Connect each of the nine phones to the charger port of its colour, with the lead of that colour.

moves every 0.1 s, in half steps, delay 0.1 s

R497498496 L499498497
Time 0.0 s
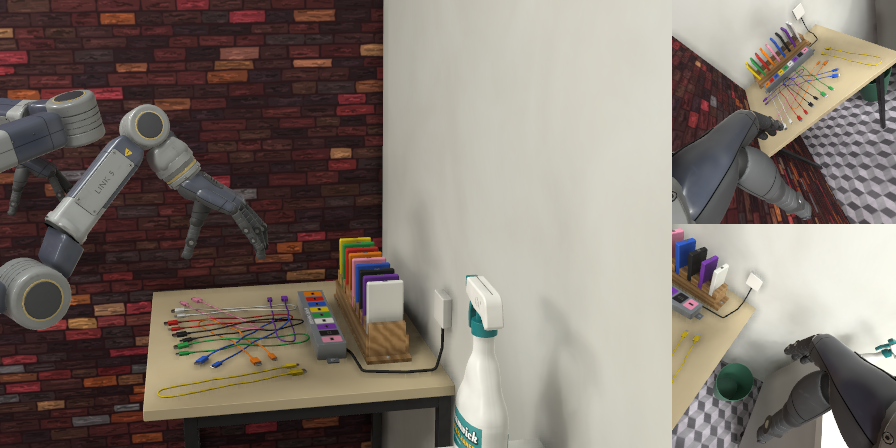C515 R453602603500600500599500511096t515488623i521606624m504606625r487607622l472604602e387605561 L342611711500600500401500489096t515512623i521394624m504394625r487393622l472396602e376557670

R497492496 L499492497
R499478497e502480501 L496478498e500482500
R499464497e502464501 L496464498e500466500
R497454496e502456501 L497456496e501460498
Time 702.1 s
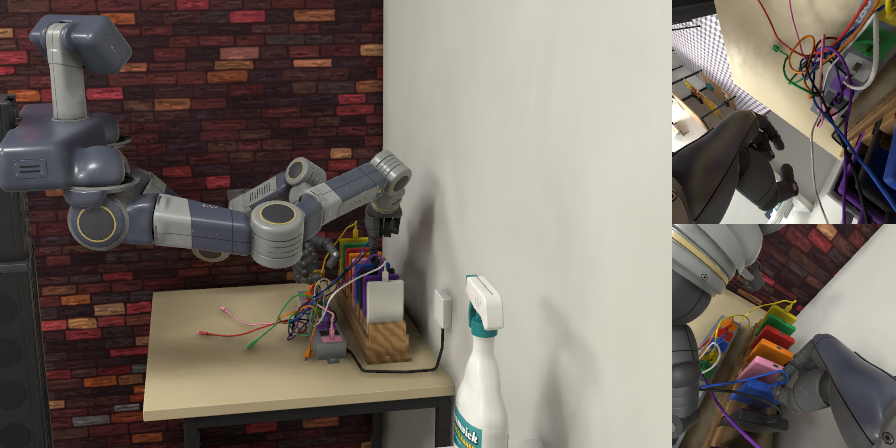C515 R518635708495600508500492600000t514538624i516554626m506546563r490542556l478542551e473601623 L494639683561544434575442532010t517471607i518435608m506457574r490460566l479461560e426639752

hold
R498500499
R497498501
R497496501
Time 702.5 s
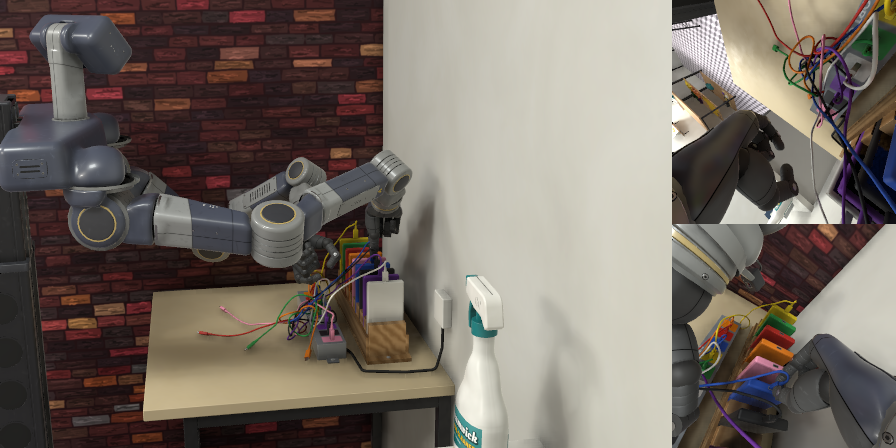C515 R518635708495600508500492600000t514538624i516554626m506546563r490542556l478542551e473601623 L494639683561544434575442532010t517471607i518435608m506457574r490460566l479461560e426639752

hold
R498496499
Re501492503
hold
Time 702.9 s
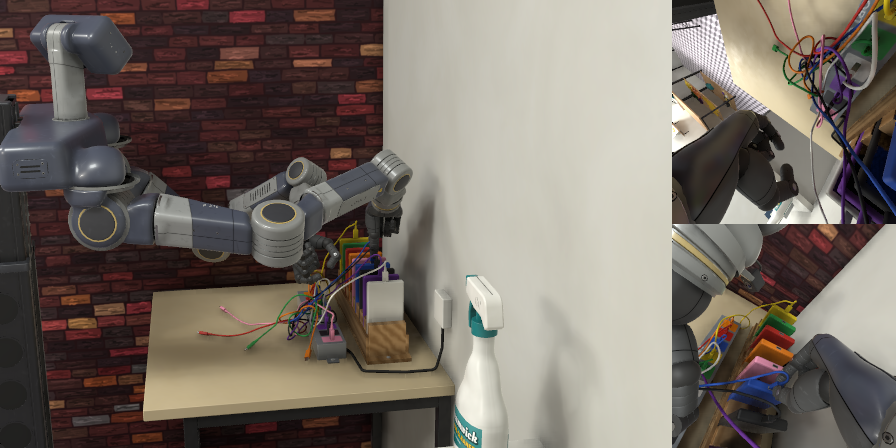C515 R518635708495600507499493600000t514537624i516554626m506546563r490542556l478542551e473601623 L494639683561544434575442532010t517471607i518435608m506457574r490460566l479461560e426639752

hold
hold
R497498501
hold
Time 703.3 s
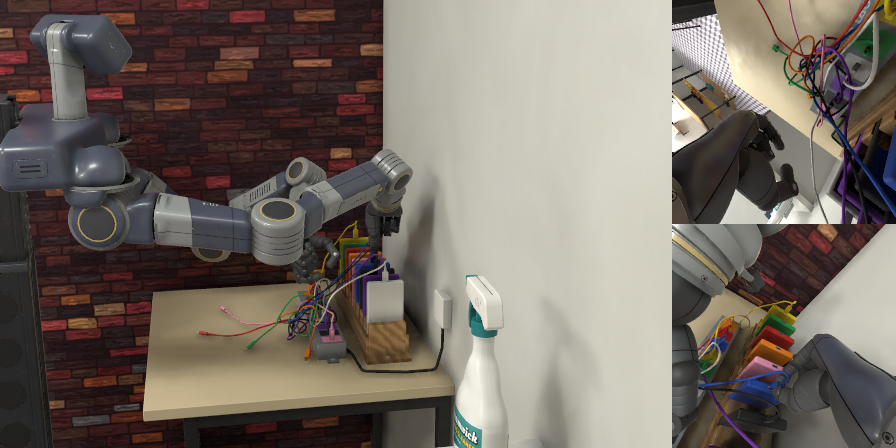C515 R518634708495600508499492600000t514538624i516554626m506546563r490542556l478542551e473600623 L494639683561544434575442532010t517471607i518435608m506457574r490460566l479461560e426639752

R499498502
hold
R498500499
R498502499
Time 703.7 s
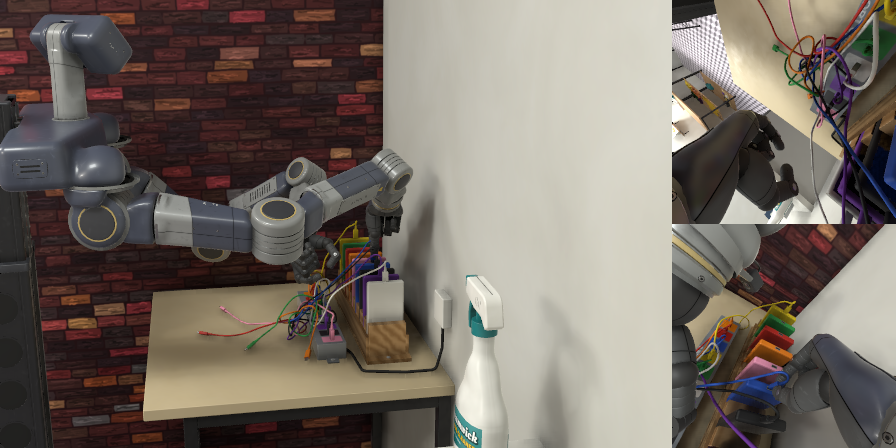C515 R518634709495600508499492600000t514537624i516554626m506546563r490542556l478542551e473600624 L494639683561544434575442532010t517471607i518435608m506457574r490460566l479461560e426639752

R498502499500498500500
R497502501500496500500
R497504501500502500500
R496504498500508500500
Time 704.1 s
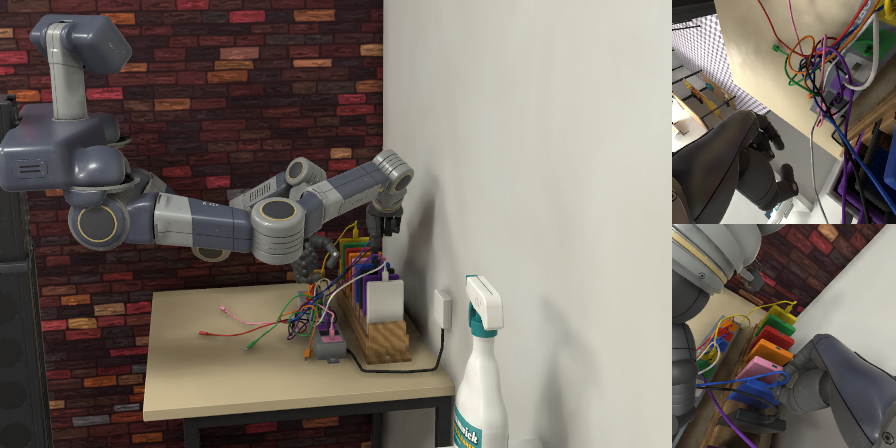C515 R519634709495600508498492600000t514538624i516554626m506546563r490542556l478542551e473600624 L494639683561544434575442532010t517471607i518435608m506457574r490460566l479461560e426639752

hold
R498504499500498500500
hold
hold
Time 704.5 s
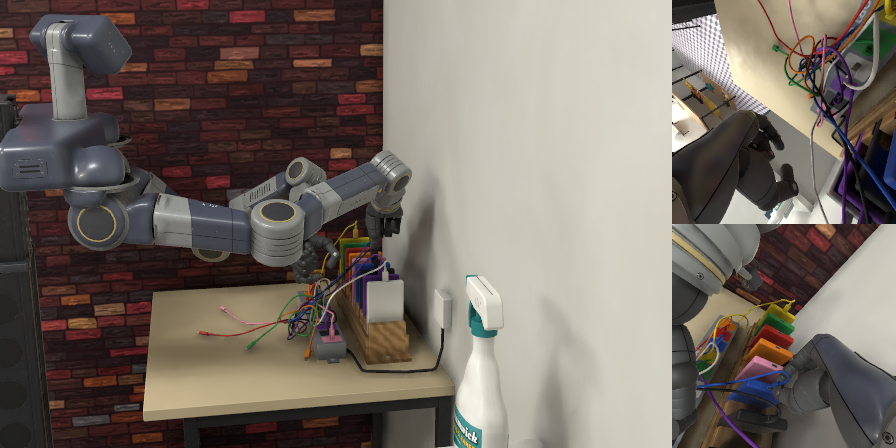C515 R519635708495600508501492600000t514538624i516554626m506546563r490542556l478542551e473600623 L494639683561544434575442532010t517471607i518435608m506457574r490460566l479461560e426639752

hold
hold
hold
R496504498498494499500t502514495i503485494r500501500
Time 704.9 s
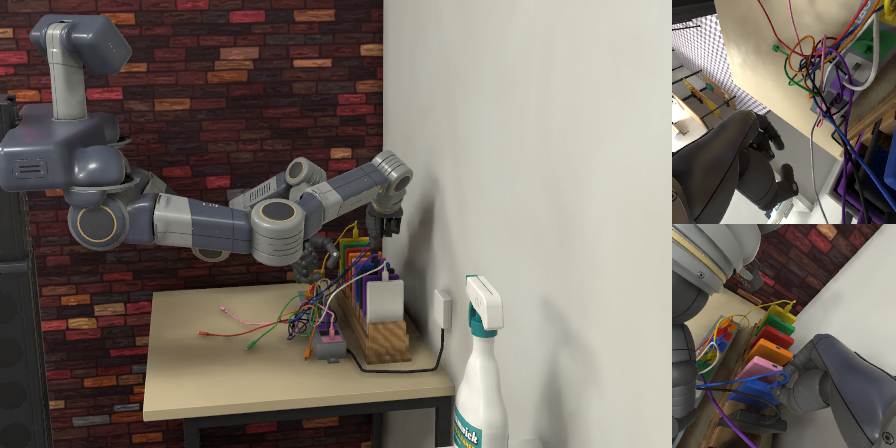C515 R519635709495600508500492600000t514538624i516554626m506546563r490542556l478542551e473600623 L494639683561544434575442532010t517471607i518435608m506457574r490460566l479461560e426639752

R495504497498492499500t502517494i503482493
R494504499500504500500t503518493i503481492
R496504498500516500500
R497504496500502500500
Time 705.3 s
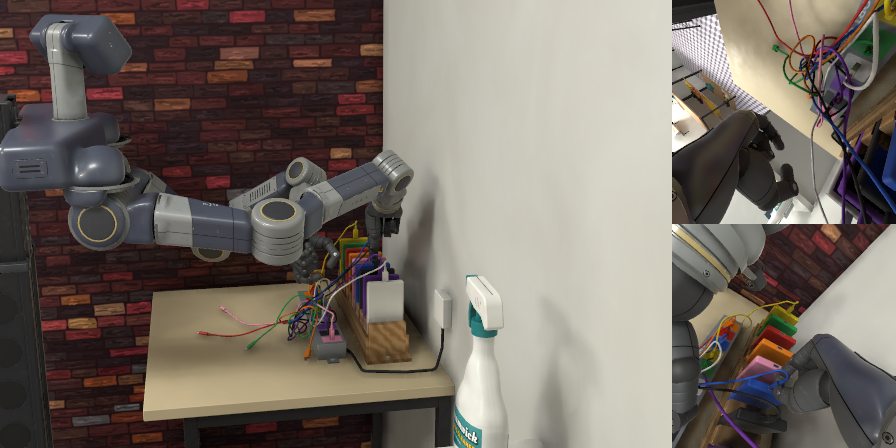C515 R518635708495600507499493600000t513538624i518553626m506545563r490543556l478542551e473600623 L494639683561544434575442532010t517471607i518435608m506457574r490460566l479461560e426639752

R496504498500484500500
R496504500500494500500
R498506499500512500500
R497506496500510500500
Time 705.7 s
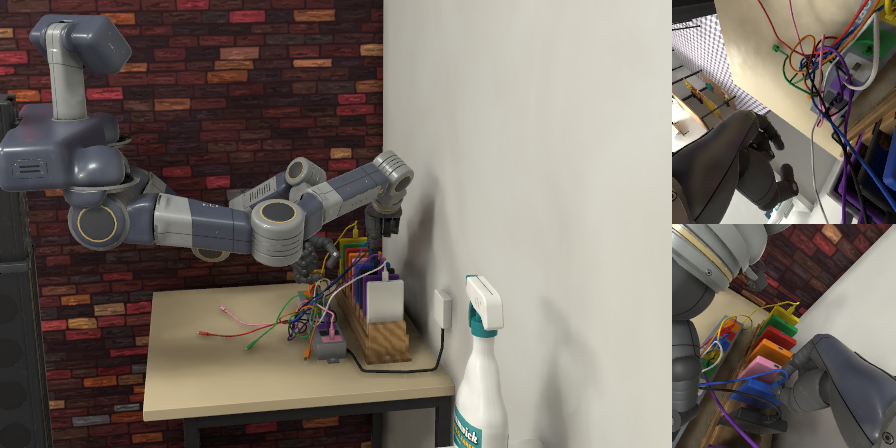C515 R518635708495600508497492600000t513539624i518554626m506545563r490543556l478542551e473601624 L494639683561544434575442532010t517471607i518435608m506457574r490460566l479461560e426639752

R497506496500498500500
hold
hold
hold
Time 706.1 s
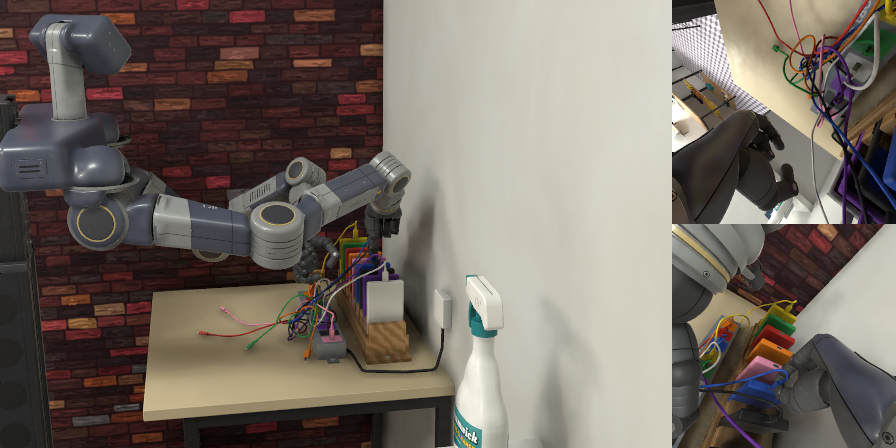C515 R518635708495600508500492600000t513539624i518554626m506545563r490543556l478542551e472601623 L494639683561544434575442532010t517471607i518435608m506457574r490460566l479461560e426639752

hold
R499504497497508501500t503516494i501482492e500494496
R499504497499518502500t503514495i501483493
R497502496502522501500t503513496i500484494
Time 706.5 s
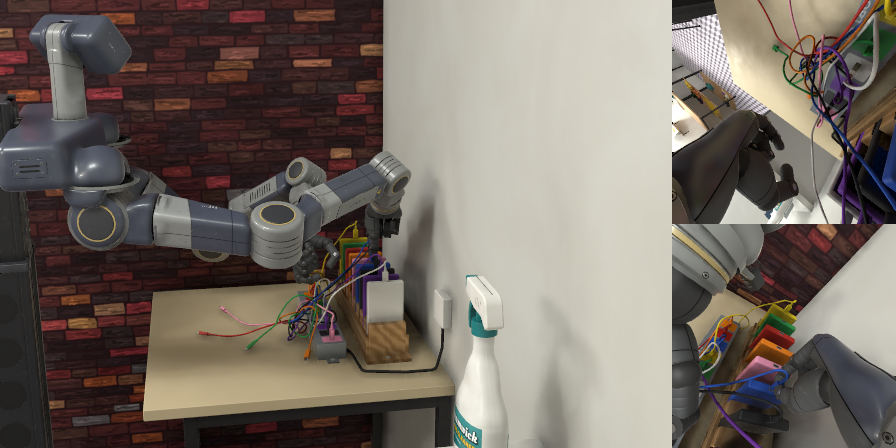C515 R518635708495600508502492600000t513539624i519554626m506545563r490543556l478542551e473601622 L494639683561544434575442532010t517471607i518435608m506457574r490460566l479461560e426639752

R496502494506524501500i498485494
R498502495506524501500t504512496i500485494
R498504495505522503500
R499504497504514502500
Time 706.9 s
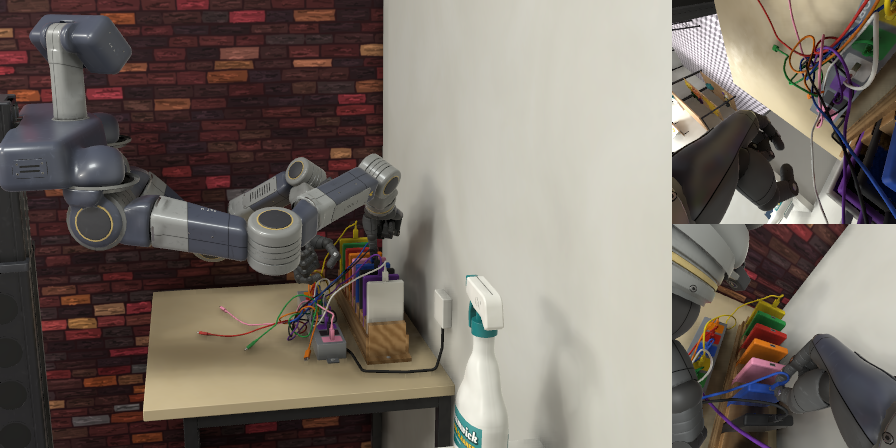C515 R518635708496599512519489598000t512538624i517553626m506545563r490543556l478542551e472602616 L494639683561544434575442532010t517471607i518435608m506457574r490460566l479461560e426639752

R498504499
Ri501486495
hold
hold
